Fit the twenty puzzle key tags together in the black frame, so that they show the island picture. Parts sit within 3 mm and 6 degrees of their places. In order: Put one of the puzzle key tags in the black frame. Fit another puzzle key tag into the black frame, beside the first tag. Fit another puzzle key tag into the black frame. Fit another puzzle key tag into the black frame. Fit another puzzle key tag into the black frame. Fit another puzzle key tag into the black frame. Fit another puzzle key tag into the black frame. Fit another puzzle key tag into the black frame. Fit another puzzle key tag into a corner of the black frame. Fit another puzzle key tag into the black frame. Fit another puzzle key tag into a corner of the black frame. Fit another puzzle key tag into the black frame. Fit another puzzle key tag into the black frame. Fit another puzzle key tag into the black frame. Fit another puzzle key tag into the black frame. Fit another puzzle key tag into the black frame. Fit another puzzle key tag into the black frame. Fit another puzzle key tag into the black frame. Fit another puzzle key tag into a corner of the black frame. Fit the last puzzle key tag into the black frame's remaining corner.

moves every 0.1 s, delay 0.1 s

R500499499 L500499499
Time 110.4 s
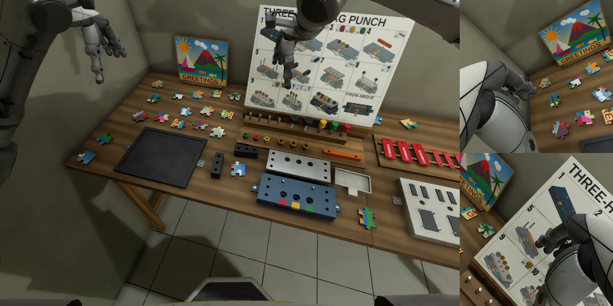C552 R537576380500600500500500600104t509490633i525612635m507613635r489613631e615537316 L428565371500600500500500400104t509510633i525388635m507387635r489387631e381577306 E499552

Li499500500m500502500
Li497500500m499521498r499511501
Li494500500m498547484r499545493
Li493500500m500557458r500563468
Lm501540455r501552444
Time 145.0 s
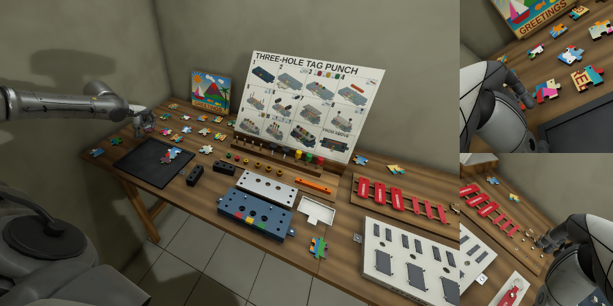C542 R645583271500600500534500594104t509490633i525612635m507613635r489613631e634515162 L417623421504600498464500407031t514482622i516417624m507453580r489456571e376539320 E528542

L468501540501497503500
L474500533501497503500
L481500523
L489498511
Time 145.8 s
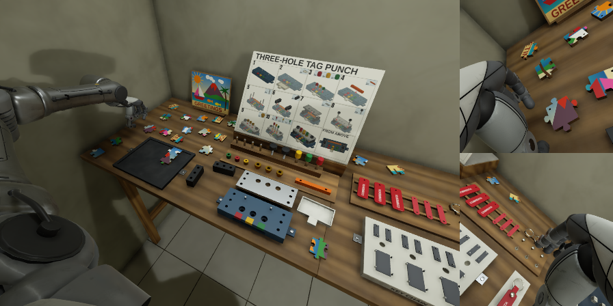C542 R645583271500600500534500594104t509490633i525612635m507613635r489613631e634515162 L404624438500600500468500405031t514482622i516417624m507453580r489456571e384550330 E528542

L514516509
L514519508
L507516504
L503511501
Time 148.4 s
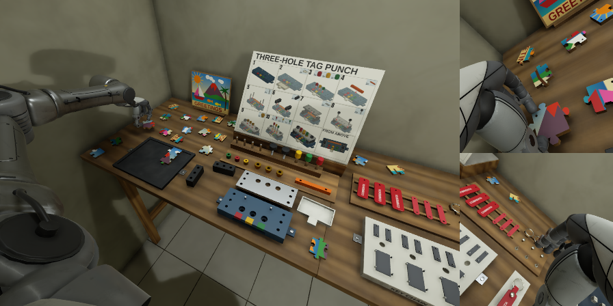C542 R645583271500600500534500594104t509490633i525612635m507613635r489613631e633515162 L409626441500600500468500405020t515476622i517426624m507453571r489455564e387553333 E528542

Lt501489497m500499498r500499498
L502499496500501500500t501489497m500499498r500499498
L508498483500502499500t501489498
L515498468500502497500t501489498
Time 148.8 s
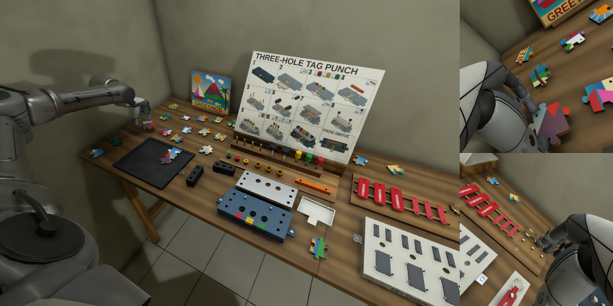C542 R645583271500600500534500594104t509490633i525612635m507613635r489613631e634515162 L409626440500600500467500406021t515476622i518426624m507451568r489454561e387553333 E528542

L520498455499503496500t501489498
L524498448498504495500t501489497
L526498446498504495500t501489497
L526499446498503494500t501489497
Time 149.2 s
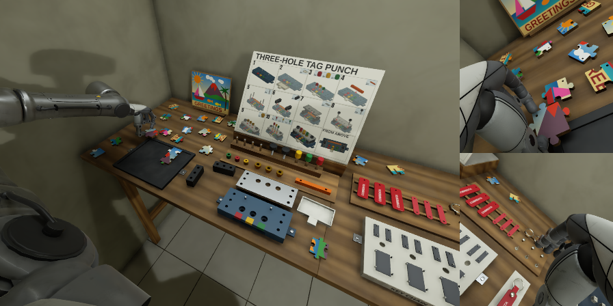C542 R645583271500600500534500594104t509490633i525612635m507613635r489613631e634515162 L418625422505600499463501407021t515476623i518426624m507451568r489454560e378544324 E528542

L525501448498503494500t501489497
L523503452498503495500t501489497
L519506461498503496500t501489497
L514508470498503496500t501489497
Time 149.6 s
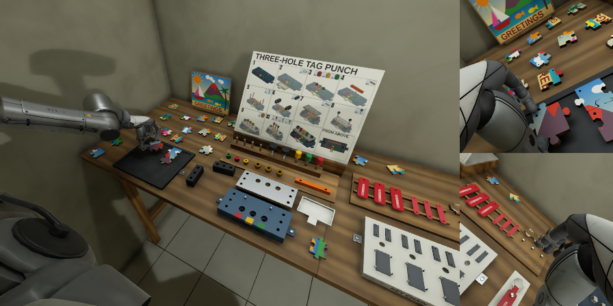C542 R645583271500600500534500594104t509490633i525612635m507613635r489613631e634515163 L428626402511599496459501409021t515476622i518426624m507451568r489454560e373534314 E528542

L508506483t501489497
Lt501489497
Lt501489497
Lt501489497
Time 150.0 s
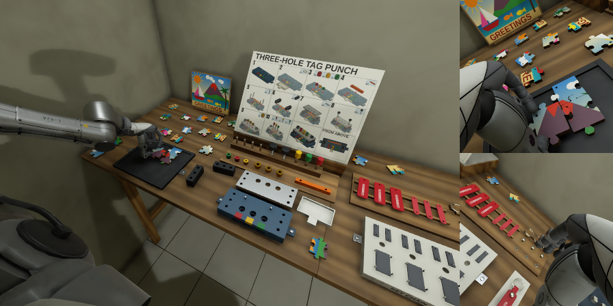C542 R645583271500600500534500594104t509490633i525612635m507613635r489613631e634515163 L431628396514599495457501410021t515476622i518426624m507451568r489454560e372533312 E528542

Lt501489497
L500500498t501489497
L500501498499499499500t501489497
L500502498t501489497
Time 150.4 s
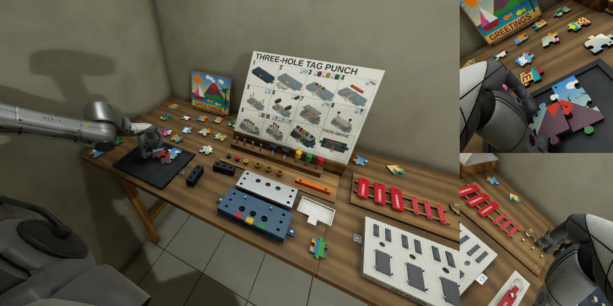C542 R645583271500600500534500594104t509490633i525612635m507613635r489613631e634515163 L431628396514599495457501410021t515476622i518426624m507451568r489454560e372533312 E528542

Lt501489497
L500501499
L500501499
L500502499
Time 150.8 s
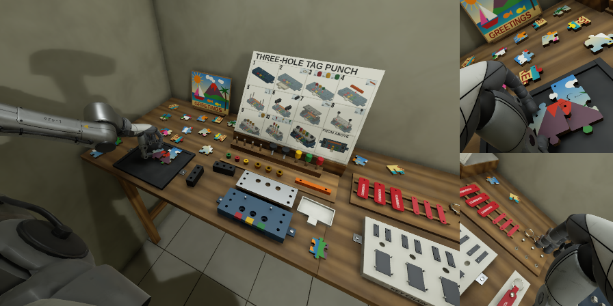C542 R645583271500600500534500594104t509490633i525612635m507613635r489613631e634515163 L431629396515599494458501409021t515476622i518426624m507451568r489454560e372533313 E528542

hold
L500500499
hold
hold
L499500499
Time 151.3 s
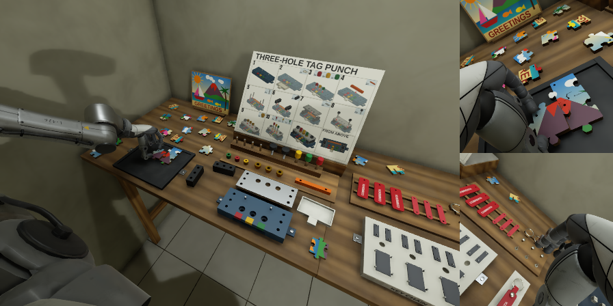C542 R645583271500600500534500594104t509490633i525612635m507613635r489613631e634515163 L431630396515599494458501409021t515476622i518426624m507451568r489454560e372534313 E528542

hold
L500501499
L500501499
hold
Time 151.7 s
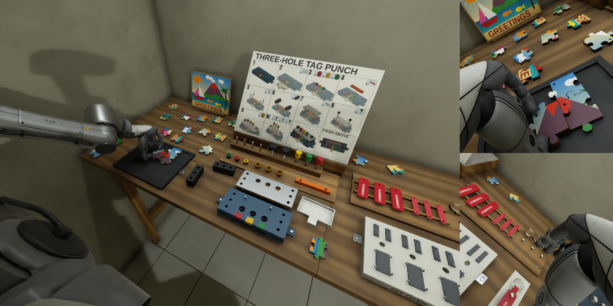C542 R645583271500600500534500594104t509490633i525612635m507613635r489613631e634515163 L431631396515599494458501409021t515476622i518426624m507451568r489454560e372534313 E528542

hold
hold
L500500498502500504500
L501501498504500506500t501492498i501508497
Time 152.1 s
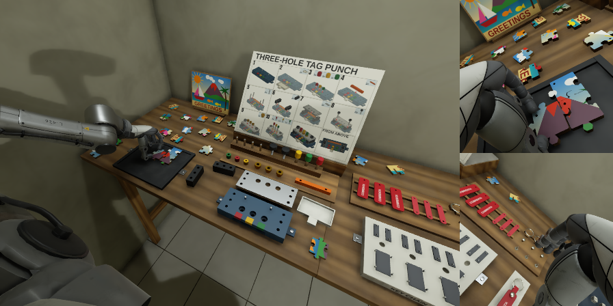C542 R645583271500600500534500594104t509490633i525612635m507613635r489613631e634515163 L431631396515599494458501409021t515476622i518426624m507451568r489454560e372534313 E528542

Lt500497499i500503499
L501500499502500501500t500501500i500499500
hold
Lt500501500i500498500
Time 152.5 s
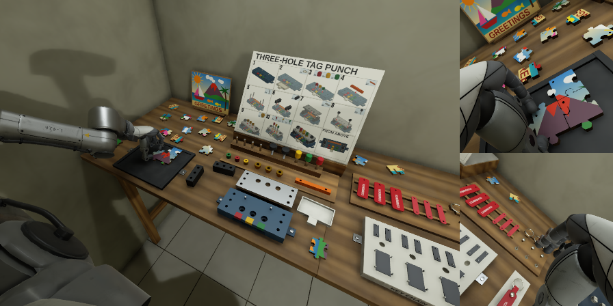C542 R645583271500600500534500594104t509490633i525612635m507613635r489613631e634515163 L431631396509600498458502409021t515476622i518426624m507451568r489454560e372535313 E528542

Lt499503500i499495500m500501504r500501503
Lt499502500m500501506r500502506
Lt500501500m500500506r500503507
L499498499t500499500m500500506r500501506
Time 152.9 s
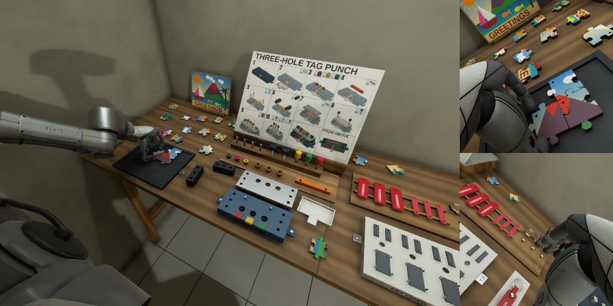C542 R645583271500600500534500594104t509490633i525612635m507613635r489613631e634515163 L431631396510600498458502409025t515478622i517421624m507452571r489455564e372536313 E528542

L499495499m500501506r500500505
L500492498t500501500i500499500m500501505r500500503
L500486498t499504500i499496500
L500482499
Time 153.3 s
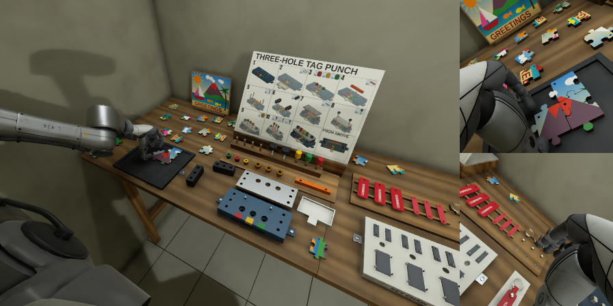C542 R645583271500600500534500594104t509490633i525612635m507613635r489613631e634515163 L431629396510600498458502409026t515478622i517420624m507453580r489456571e372534312 E528542

L500482499i500498500
L500486499
hold
L500497499
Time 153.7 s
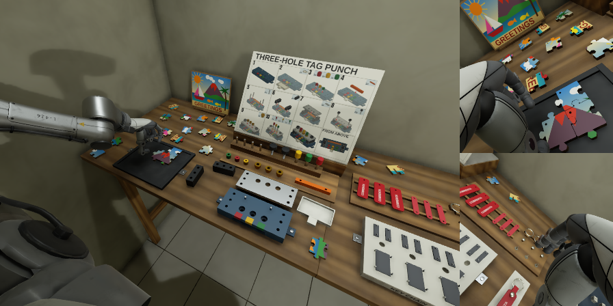C542 R645583271500600500534500594104t509490633i525612635m507613635r489613631e634515163 L431623396510600498458502409030t514482622i516417624m507453580r489457571e372529311 E528542

hold
hold
L505499511500496501500
L511500524500492502500e505524518
L517501535500490503500e509531525
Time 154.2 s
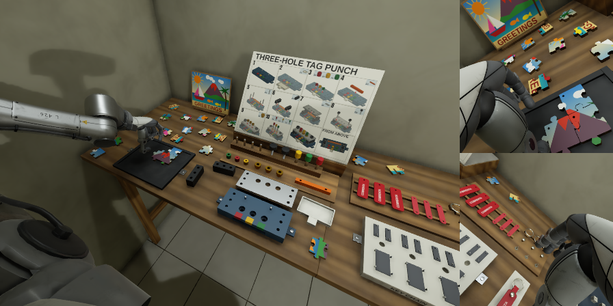C542 R645583271500600500534500594104t509490633i525612635m507613635r489613631e634515163 L431623398509600498460502408031t514482622i516417624m507453580r489457571e372531312 E528542

L520501542501489504500
L521501544501487504500
L521500543501487503500
L520500541501488503500
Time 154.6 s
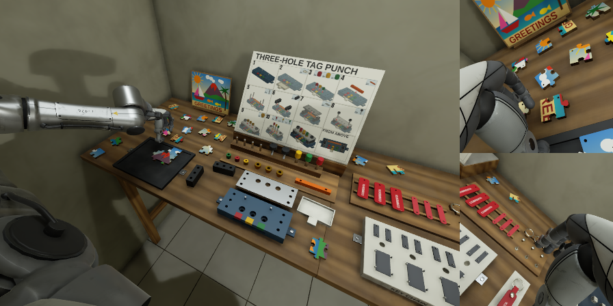C542 R645583271500600500534500594104t509490633i525612635m507613635r489613631e634515162 L440624416504600499477500403031t514482622i516417624m507453580r489457571e378545323 E528542

L518500539501489504500
L514500531501491503500
L511500522501493502500
L505499511
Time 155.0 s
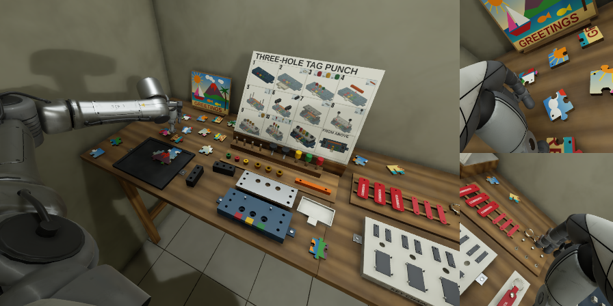C542 R645583271500600500534500594104t509490633i525612635m507613635r489613631e633515162 L447624431501600499491499400031t514482622i516417624m507453580r489457571e389557335 E528542

hold
L499498500
hold
L501501501
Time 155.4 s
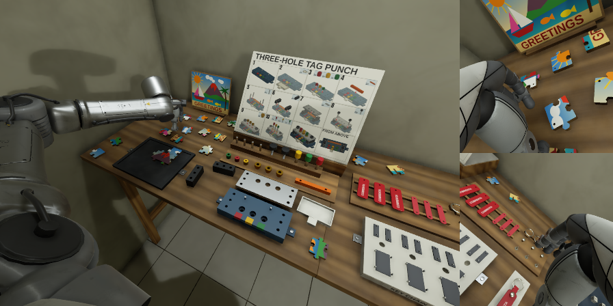C542 R645583271500600500534500594104t509490633i525612635m507613635r489613631e633515162 L448624433500600500493500400031t514482622i516417624m507453580r489457571e392559337 E528542

L506508507
L511515513500501500500
L511519512500502500500
L506517507
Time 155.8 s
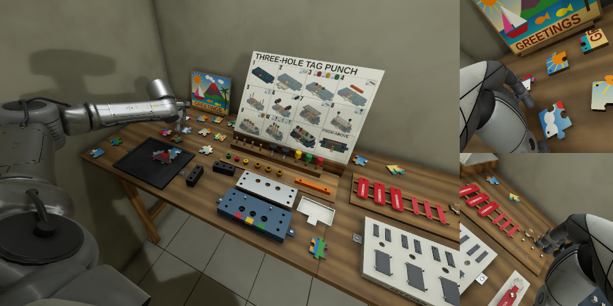C542 R645583271500600500534500594104t509490633i525612635m507613635r489613631e633515162 L451629437500600499492499400031t514482622i516417624m507453580r489457571e395562340 E528542

L501511502
L500506499
hold
L500500499
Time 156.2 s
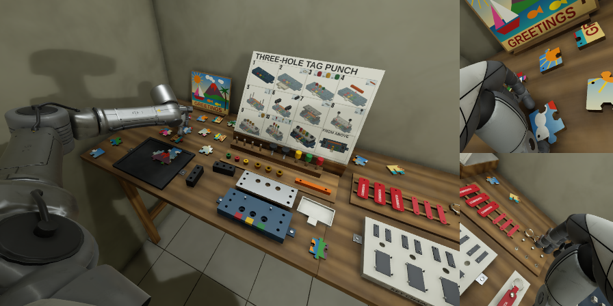C542 R645583271500600500534500594104t509490633i525612635m507613635r489613631e633515162 L452633438500600500492500400031t514482622i516417624m507453580r489457571e398566341 E528542

hold
Lt500496500i500503500
Lt501495500i501505500
hold
Li500504500
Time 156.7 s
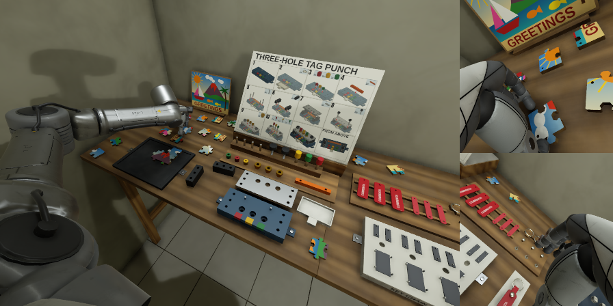C542 R645583271500600500534500594104t509490633i525612635m507613635r489613631e633515162 L452633438500600500492500400028t515480622i516419624m507453580r489457571e398566341 E528542

Li500506500
Lt500498500
Lt501496500i500501500
Lt500497499i500503498
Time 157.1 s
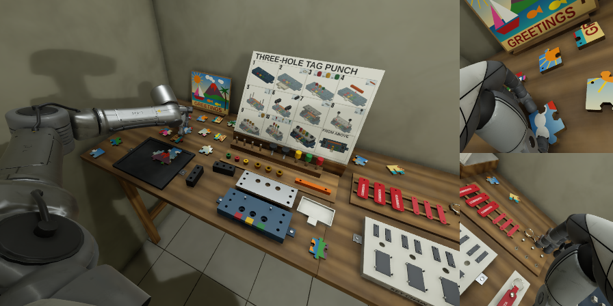C542 R645583271500600500534500594104t509490633i525612635m507613635r489613631e633515162 L452633438500600500492500400022t515477622i517425624m507453580r489457571e398566341 E528542

Lt500496499i501505498m500500497r500500498
Lt500497499r500500497
L499498499t500495499i501506499m500500496r500500497
L499495499t500494499m500500497r500500497
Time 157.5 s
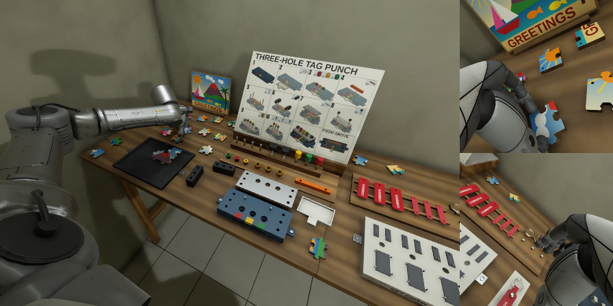C542 R645583271500600500534500594104t509490633i525612635m507613635r489613631e633515162 L452633438500600500492500400020t515476622i517426623m507453578r489457569e398566341 E528542

L500490499t500493499i501507498m500500497r500500497
L500486499t500492498i501508497m500500497r500499497e501490503
L500484499t500491498i501509497m500500497r500499497
L499485499t501490498m500500497
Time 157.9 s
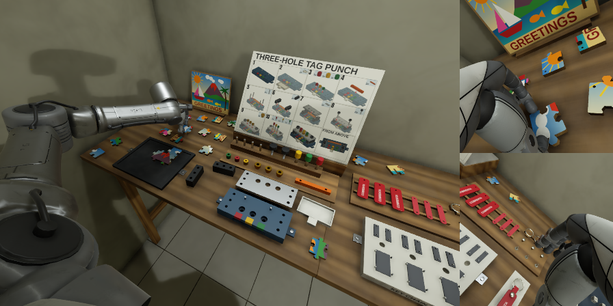C542 R645583271500600500534500594104t509490633i525612635m507613635r489613631e633515162 L452631438500600500492500400020t515476622i518426624m507453574r489456566e398564341 E528542

L500489499t501489498i502511497m500500497r500499498
hold
L499498499t501490498i502511496m500499498r500499498
Lt501490497m500499498r500499498
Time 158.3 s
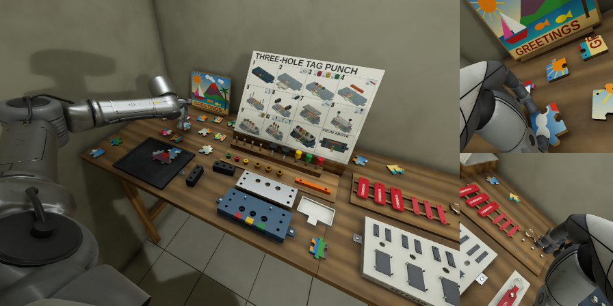C542 R645583271500600500534500594104t509490633i525612635m507613635r489613631e633515162 L452626438500600500492500400020t515476623i518426624m507453570r489455563e397561341 E528542

hold
hold
L497499492500512500500
L495499485500524499500
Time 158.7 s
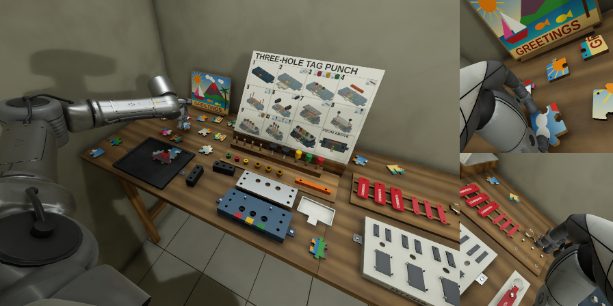C542 R645583271500600500534500594104t509490633i525612635m507613635r489613631e633515162 L452626438500600500492500400021t515476622i518426624m507452568r489454561e397561341 E528542

L492498479500533498500
L491498477499537498500
L491498476499540498500
L492499476499540497500
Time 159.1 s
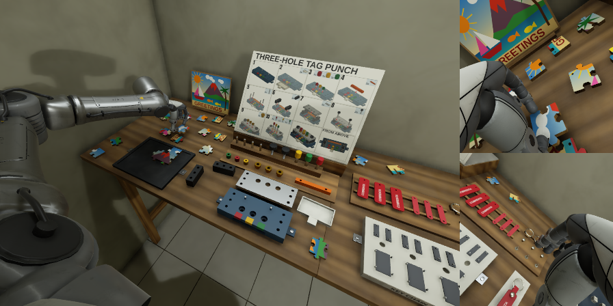C542 R645583271500600500534500594104t509490633i525612635m507613635r489613631e633515162 L449626431501600499451499413021t515476622i518426624m507452568r489454561e390555336 E528542

L493498476498540497500
L494498475498540498500
L494497476498540498500
L494498477497538498500
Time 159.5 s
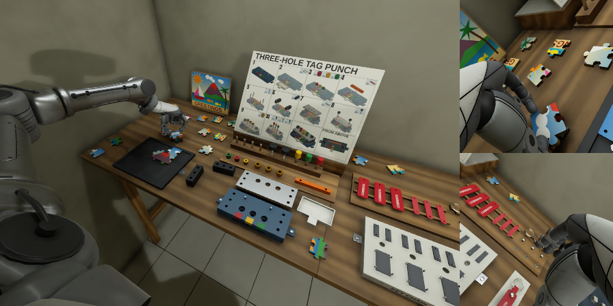C542 R645583271500600500534500594104t509490633i525612635m507613635r489613631e633515162 L446626421502600497412500453021t515476622i518426624m507452568r489454561e389554335 E528542

L494500478497536499500
L495501479497534500500
L495501481497532500500e519508513
L496502482497529500500e518506512
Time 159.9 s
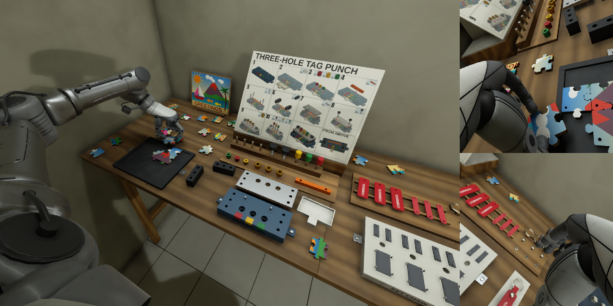C542 R645583271500600500534500594104t509490633i525612635m507613635r489613631e633515162 L443626412501600494400501503021t515476622i518426624m507452568r489454561e393560338 E528542

L496504484498525500500
L496504487498520501500
L498502492499511501500
hold
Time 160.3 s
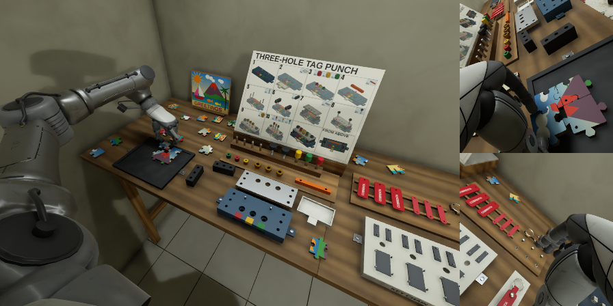C542 R645583271500600500534500594104t509490633i525612635m507613635r489613631e633515162 L441627406498600491407501538021t515476622i518426624m507452568r489454561e398562341 E528542

L500499498499501500500
L500499499
hold
hold
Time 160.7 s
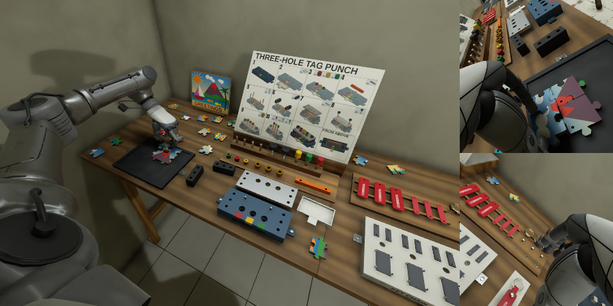C542 R645583271500600500534500594104t509490633i525612635m507613635r489613631e633515162 L441628405497600491409501541021t515476622i518426624m507452568r489454561e399562342 E528542

L499500499
L499501499499500500500
L499501499
L500501499
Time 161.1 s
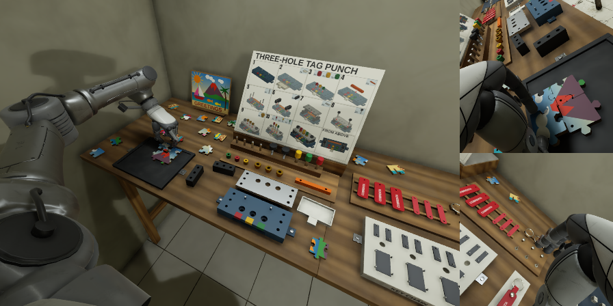C542 R645583271500600500534500594104t509490633i525612635m507613635r489613631e633515162 L440628405497599490409502541021t515476622i518426624m507452568r489454561e399562342 E528542

L500501499
L500501499
L500501499
L500501499
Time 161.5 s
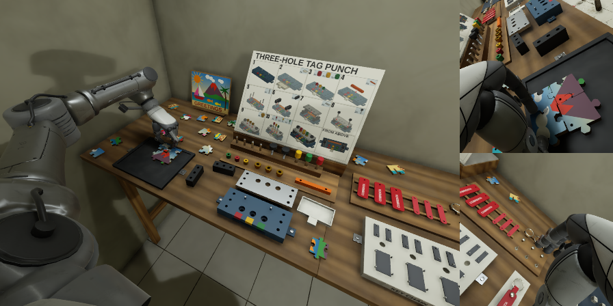C542 R645583271500600500534500594104t509490633i525612635m507613635r489613631e633515162 L440629405497599489409502541021t515476622i518426624m507452568r489454561e400563343 E528542

hold
hold
hold
L499500498
L499501499t502492499i501508497
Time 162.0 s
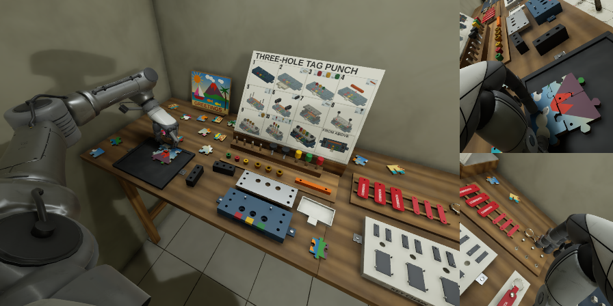C542 R645583271500600500534500594104t509490633i525612635m507613635r489613631e633515162 L441630405497599489409502541021t515476622i518426624m507452568r489454561e400563343 E528542

L500501499t500497500i500503499
Lt500501500i500499500
hold
Lt500502500i500498500
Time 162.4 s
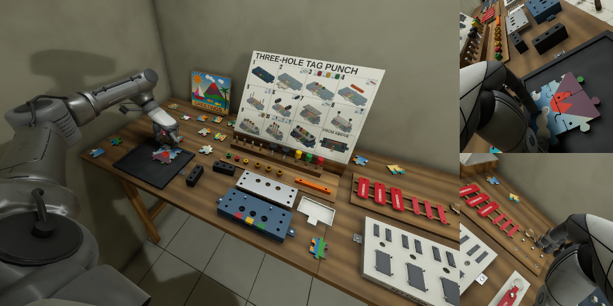C542 R645583271500600500534500594104t509490633i525612635m507613635r489613631e633515162 L441630405497599489409502541021t515476623i518426624m507452568r489454561e400564343 E528542

Lt499503500i499495500m500501504r500501503
Lm500501507r500502506
Lt500501500m500502508r500503507
L500498499t500499500i500499499m500500507r500501506
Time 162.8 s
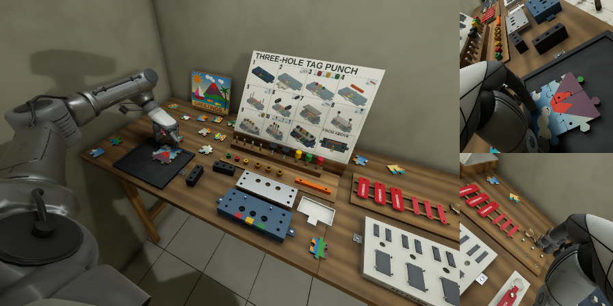C542 R645583271500600500534500594104t509490633i525612635m507613635r489613631e633515162 L441630405497599489409502541025t515479622i517422624m507453572r489455564e400564343 E528542

L500495499i500500499r500500504
L499491499t500501500i500499500m500499503r500500503
L499486499t499504500i499496500
L500482498
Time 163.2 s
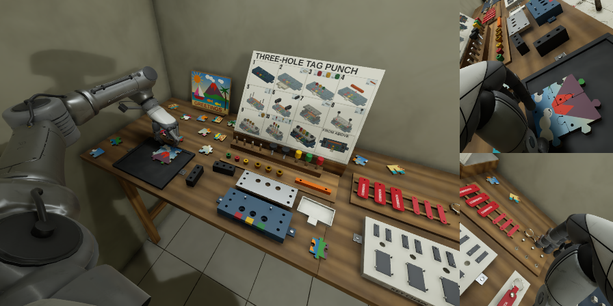C542 R645583271500600500534500594104t509490633i525612635m507613635r489613631e633515162 L440628405497599490409502541026t515479622i517420624m507453579r489457571e400563342 E528542

L500483498
L500486499
L500492500
hold
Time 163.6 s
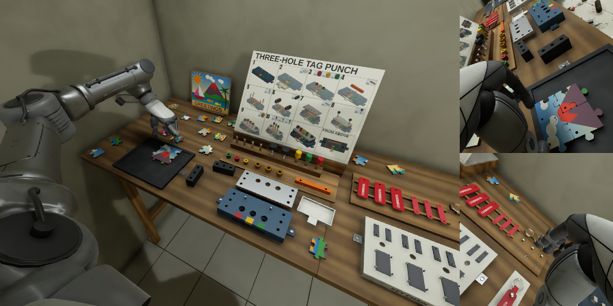C542 R645583271500600500534500594104t509490633i525612635m507613635r489613631e633515162 L440622405497599490409502541031t514482622i516417624m507453580r489457571e399560342 E528542

L500499499
hold
L502499500500499500500
L512499508501490500500
L525500518502480500500
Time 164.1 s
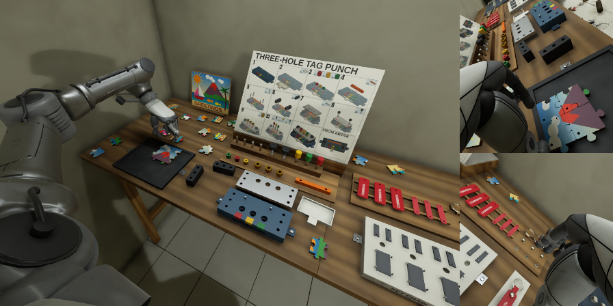C542 R645583271500600500534500594104t509490633i525612635m507613635r489613631e633515162 L441622406497599489408502539031t514482622i516417624m507453580r489457571e399560342 E528542

L536500525502471500500e506500504
L542501529503466500500e506498505
L544501531503464500500
L544501532504464500500
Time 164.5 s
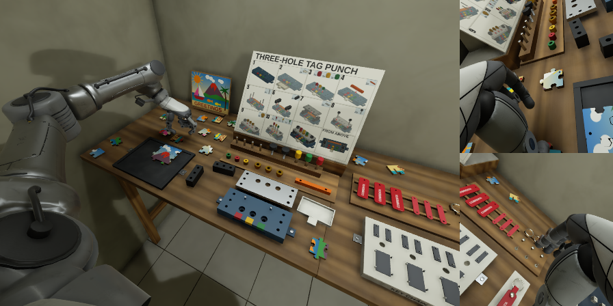C542 R645583271500600500534500594104t509490633i525612635m507613635r489613631e633515162 L456623417500600491400500498031t514482622i516417624m507453580r489457571e401560344 E528542

L544501532504464501500
L545501531504464501500
L546500531504464501500
L546500531504464501500
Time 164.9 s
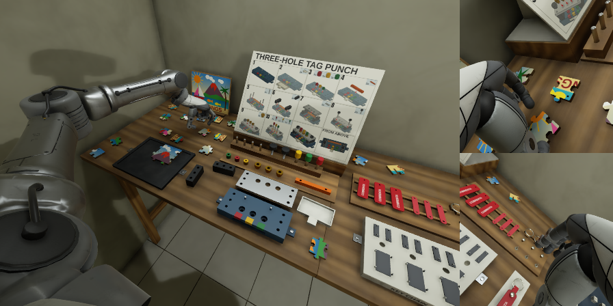C542 R645583271500600500534500594104t509490633i525612635m507613635r489613631e633515162 L475624431502600495414499449031t514482622i516417624m507453580r489457571e406560347 E528542

L545500531503465501500
L543500529503467502500
L535500524503473502500
L525500517503480501500
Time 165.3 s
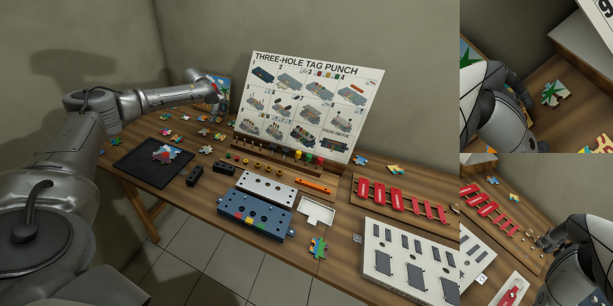C542 R645583271500600500534500594104t509490633i525612635m507613635r489613631e633515162 L491624442501600497443498418031t514482622i516417624m507453580r489457571e421563353 E528542

L513500508503489501500
hold
L500499499501499500500
hold
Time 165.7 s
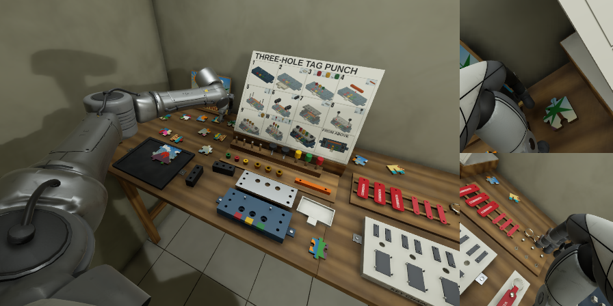C542 R645583271500600500534500594104t509490633i525612635m507613635r489613631e633515162 L498624447500600500460500409031t514482622i516417624m507453580r489457571e430565355 E528542

L500501501
L507508505500501500500
L514516508500502500500e527506505
L513519507e526509503
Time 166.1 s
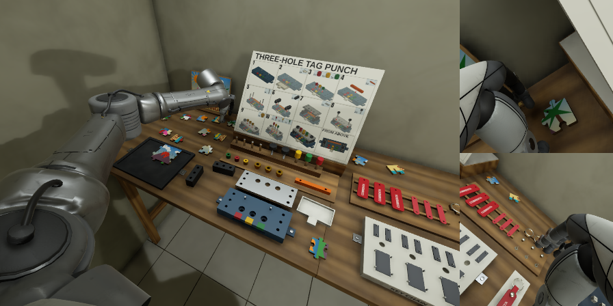C542 R645583271500600500534500594104t509490633i525612635m507613635r489613631e633515162 L500626449500600500459500409031t514482622i516417624m507453580r489457571e432566356 E528542

L507515504e517509501
L501511501
L499506499
hold
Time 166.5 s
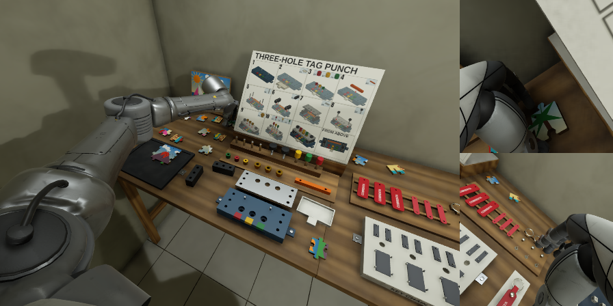C542 R645583271500600500534500594104t509490633i525612635m507613635r489613631e633515162 L503633450500600500458500409031t514482622i516417624m507453580r489457571e439569356 E528542

L499500499
hold
Lt501496500i501504500
Lt501494500i501505500
